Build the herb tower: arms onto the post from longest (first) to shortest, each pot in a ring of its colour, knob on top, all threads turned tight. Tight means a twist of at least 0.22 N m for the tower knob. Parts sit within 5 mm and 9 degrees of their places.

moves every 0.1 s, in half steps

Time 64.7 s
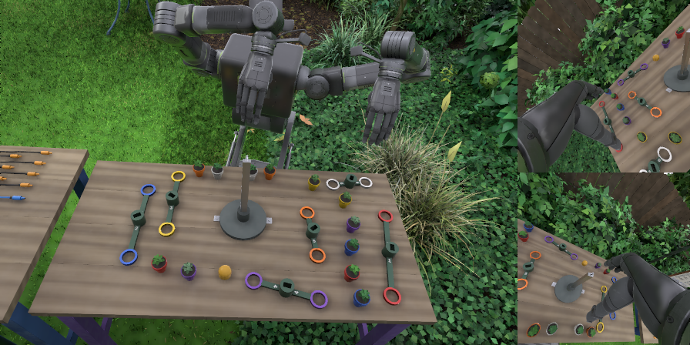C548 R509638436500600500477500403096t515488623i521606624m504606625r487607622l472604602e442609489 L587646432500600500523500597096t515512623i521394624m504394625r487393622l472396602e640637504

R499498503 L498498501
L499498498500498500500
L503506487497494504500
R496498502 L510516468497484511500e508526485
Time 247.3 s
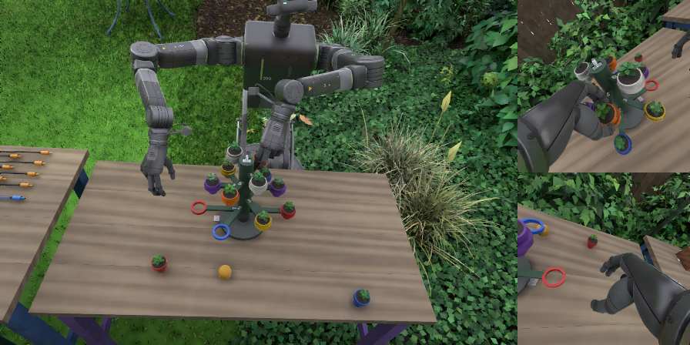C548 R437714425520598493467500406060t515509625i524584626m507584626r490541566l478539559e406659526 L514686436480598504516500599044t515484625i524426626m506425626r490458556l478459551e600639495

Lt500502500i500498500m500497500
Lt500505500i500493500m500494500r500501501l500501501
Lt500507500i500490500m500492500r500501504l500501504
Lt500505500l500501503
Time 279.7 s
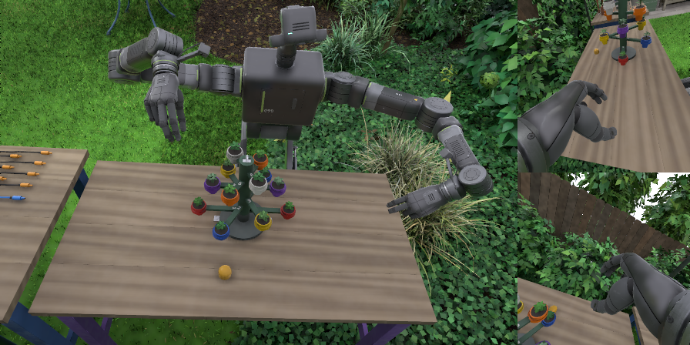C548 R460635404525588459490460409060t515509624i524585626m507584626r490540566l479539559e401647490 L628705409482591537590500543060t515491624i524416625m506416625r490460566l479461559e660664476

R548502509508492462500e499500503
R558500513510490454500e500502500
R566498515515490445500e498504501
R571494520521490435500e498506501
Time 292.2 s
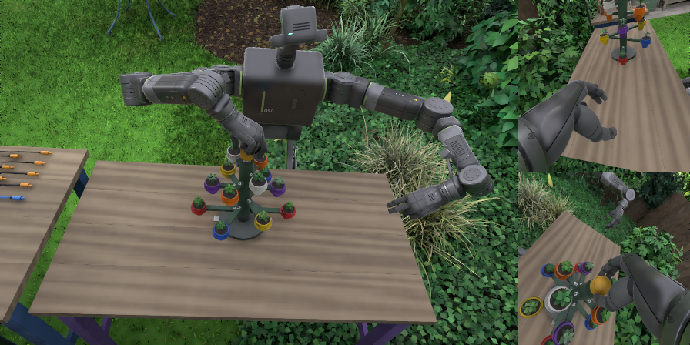C548 R503663417500600500599500484035t515522624i524572625m506571625r490543556l478542551e420645459 L628705409482591537590500543060t515491624i524416625m506416625r490460566l479461559e660664476

R497506504
R497508504
R497506504
R498508501
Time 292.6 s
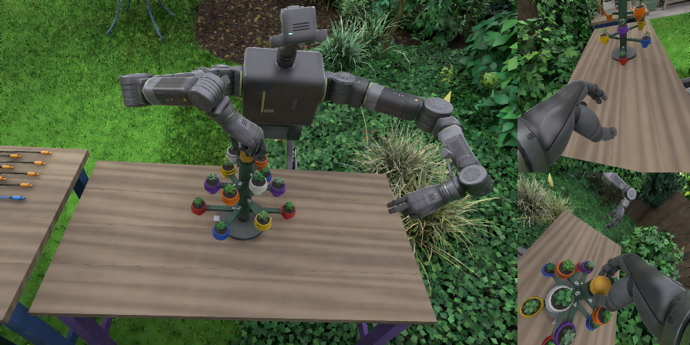C548 R502665417500600500599500484035t515522624i524572625m506571625r490543556l478542551e420646459 L628705409482591537590500543060t515491624i524416625m506416625r490460566l479461559e660664476

R498506501t502514497e499496503
R498506501
R497504504
R497506504
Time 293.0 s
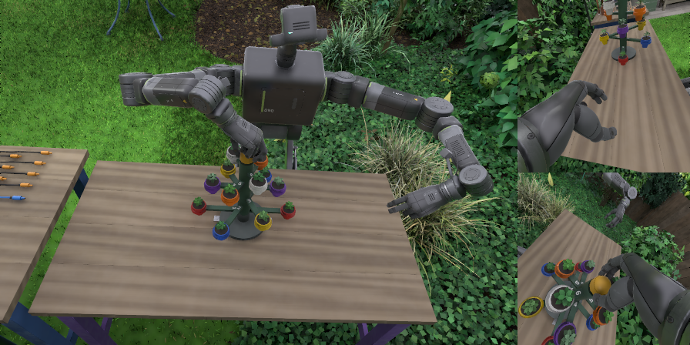C548 R502666417500600500599500484035t516522624i524572625m506571625r490543556l478542551e419645460 L628705409482591537590500543060t515491624i524416625m506416625r490460566l479461559e660664476

R499504503
R499506503
R499498503
hold
hold
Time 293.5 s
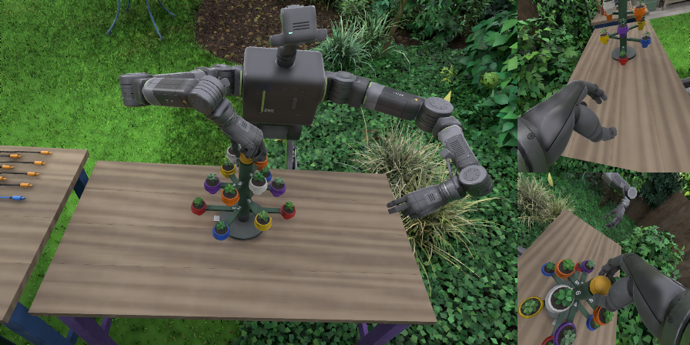C548 R502666417500600500599500484035t516521624i524572625m506570625r490543556l478542551e419646459 L628705409482591537590500543060t515491624i524416625m506416625r490460566l479461559e660664476

hold
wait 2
R497498504499542503500t502522494i499490497m500491497l500500501
R497498504499582503500t502525493i499488497m500489497
R497498504498610501500t503526493i498487497m499488497e484456542
